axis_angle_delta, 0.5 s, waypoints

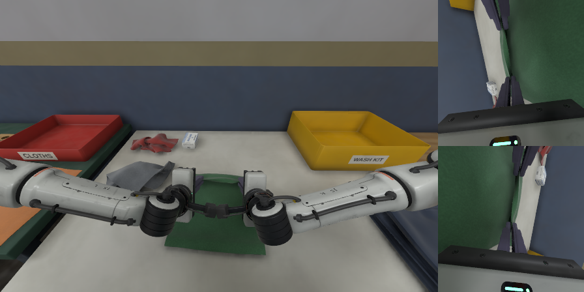R 537 -78 28, 84 6 -54, 54 -3 84, 5. L 546 68 28, 83 -16 -54, -54 3 -84, 4. Base. Head 0 36. Camera 158 0 449, 81 0 -58, 0 -100 0

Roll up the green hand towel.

right position: 0.0 0.0 0.1; rotation: 0.07 0.99 0.08 0.9; gripper: 1.5
left position: 0.0 0.0 0.1; rotation: -0.16 0.98 -0.10 0.6; gripper: 1.9
base: 0.0 0.0 0.0
head: -0.1 0.0
